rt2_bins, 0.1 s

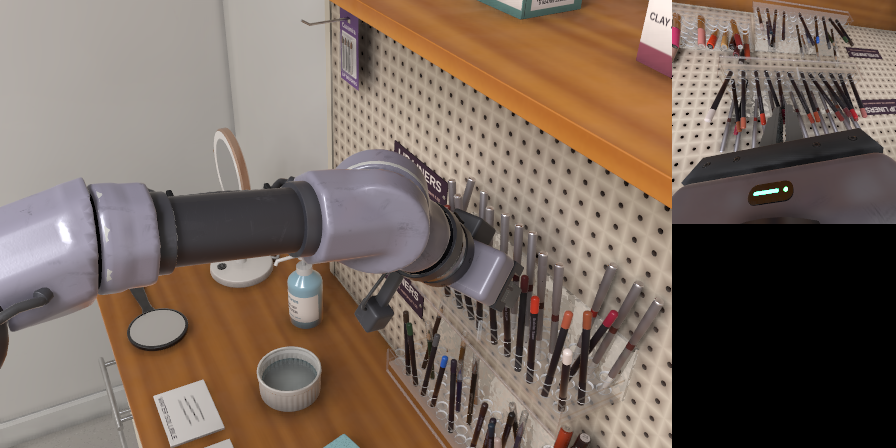R 469 523 79, 35 63 -69, -90 44 -6, 7. Camera 509 -97 559, -29 78 -55, 94 34 -1

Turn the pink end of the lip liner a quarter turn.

0 128 128 128 130 130 113 244
